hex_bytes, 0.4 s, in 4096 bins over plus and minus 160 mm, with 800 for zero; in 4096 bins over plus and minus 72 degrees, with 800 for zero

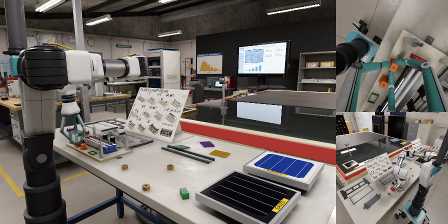R -454 339 1083, 6 100 6, 72 -9 69, 15, tips 0 -9 197, 14 6 198, -15 7 198. Base. Camera 374, 0 18 98, 100 2 0

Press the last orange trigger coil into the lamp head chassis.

804800801800800800FDE8007EB80D93C82286F6BC83E875800800800
